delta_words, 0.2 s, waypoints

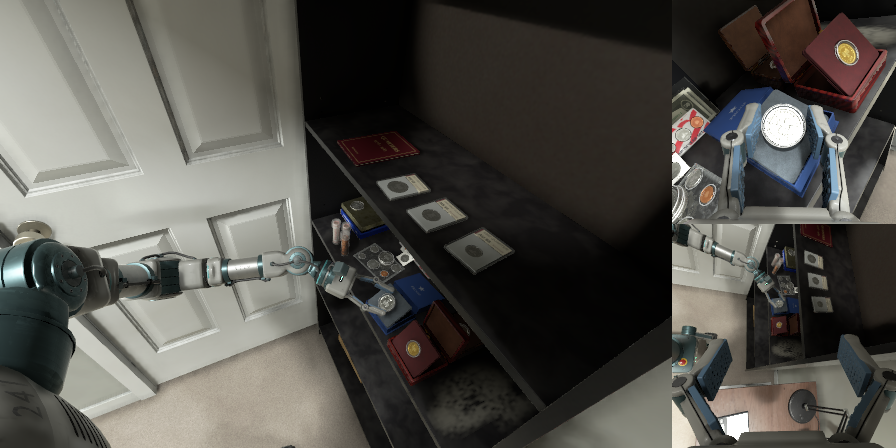R 36 54 11, 0 63 78, 84 -42 34, 96. L 113 618 415, 91 24 -34, -41 39 -83, 43. Base. Camera 1437, 0 67 74, 100 0 0

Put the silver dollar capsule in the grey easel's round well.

R near 1 tipaway 0 L right 2 down 7 away 2 tipaway 0 close 3 B500500500
